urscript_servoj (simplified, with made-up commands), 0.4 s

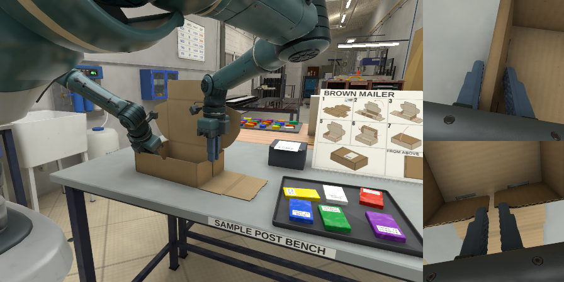R joints 84 22 -106 80 88 -70 -27, 503 -89 933, 1 2 -100, 100 -6 1, 14. L joints 78 30 -116 98 32 -68 85, 522 158 888, 59 17 -79, -6 -97 -25, 25. Torso joints 495. Base. Camera -108 -389 1157, 87 43 -25, 45 -89 0
right: servoj([1.4696, 0.3849, -1.8445, 1.4021, 1.5305, -1.2281, -0.4714])
right: rq_move(222)
left: servoj([1.3581, 0.5212, -2.0226, 1.7115, 0.5620, -1.1866, 1.4895])
left: rq_move(197)
set_torso([0.495])
set_base([0.000, 0.000, 0.0000])

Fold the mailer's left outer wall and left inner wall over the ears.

right: servoj([1.4585, 0.3797, -1.8494, 1.3876, 1.5385, -1.2340, -0.4810])
right: rq_move(217)
left: servoj([1.3259, 0.5123, -2.0351, 1.6676, 0.5398, -1.1564, 1.4985])
left: rq_move(204)
set_torso([0.493])
set_base([0.000, 0.000, -0.0001])
